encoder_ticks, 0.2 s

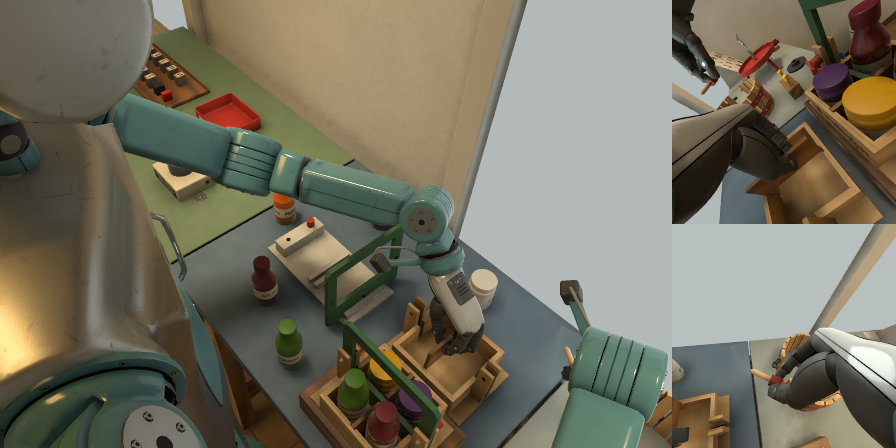R joints 45 45 -34 101 45 -79 68, 552 -263 203, 0 42 -91, 88 -43 -19, 4, tips 15 33 124, 16 59 125, 7 45 63. L joints 55 -1 -60 61 63 -61 -31, 478 -103 91, -7 -1 -100, -22 98 0, 1, tips 15 -38 124, 20 -54 125, 4 -55 125. Torso joints 359. Base. Camera 125 -383 831, 32 58 -75, 89 -47 1
2559,2556,1657,3192,2559,1152,2821,4,15,33,124,16,59,125,7,45,63,2675,2031,1364,2742,2761,1349,1698,1,15,-38,124,20,-54,125,4,-55,125,359,0,0,2048

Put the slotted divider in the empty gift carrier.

2559,2556,1657,3192,2559,1152,2821,0,16,43,121,18,49,122,7,45,63,2668,2035,1355,2756,2741,1361,1707,0,17,-52,119,20,-46,121,4,-50,123,359,0,0,2048
